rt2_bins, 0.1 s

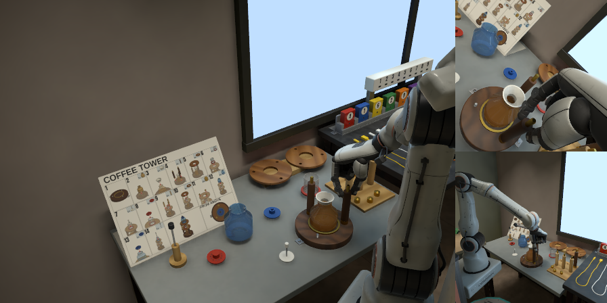R 337 -307 155, 0 2 -100, 100 0 0, 0, tips 6 52 177, 39 78 178, 10 63 98, -14 59 89, -31 57 80. Base. Camera -83 663 935, 59 -62 -52, -75 -66 -7

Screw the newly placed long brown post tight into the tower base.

0 128 128 128 128 128 128 255 130 125 129 128 129 129 128 128 128 128 128 128 128 128 128 128 128 128
